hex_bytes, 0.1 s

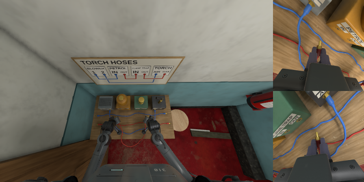R 99 871 67, -8 95 31, 88 21 -42, 13. L -178 870 63, 8 95 31, 87 -21 44, 13. Base. Head 0 69. Camera 1757, 0 93 36, 100 0 0

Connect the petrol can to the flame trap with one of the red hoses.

7FA73B8448627DE72AFFF8008CC84579A7E58D8FFF800800800800800
